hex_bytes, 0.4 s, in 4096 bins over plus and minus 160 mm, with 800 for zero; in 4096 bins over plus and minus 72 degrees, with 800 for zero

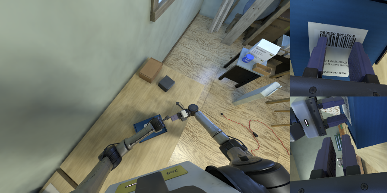R 218 776 114, -92 16 -35, 15 99 6, 13. L 78 803 59, 0 100 0, 36 0 -93, 35. Base. Camera 901, 0 93 36, 100 0 0

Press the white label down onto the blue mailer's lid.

8057FF7FD800800800DBE8987FD881800800800A05800800800
